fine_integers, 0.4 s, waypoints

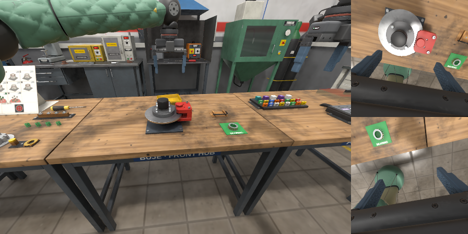R 543 -506 326, 0 0 -100, 0 -100 0, 110. L 751 -50 287, 0 0 -100, 0 -100 0, 110. Base. Head -6 31. Camera 149 -13 410, 85 -8 -52, -10 -99 0
54268,-50597,32630,-31401,6,27,11000,75091,-4962,28696,-31398,7,38,11000,0,0,0,-1011,5446

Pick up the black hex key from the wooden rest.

52884,-61335,23967,-30346,-1025,-2176,11000,75086,-4951,28704,-31409,6,35,11000,-8,-21,-3,-1015,5446
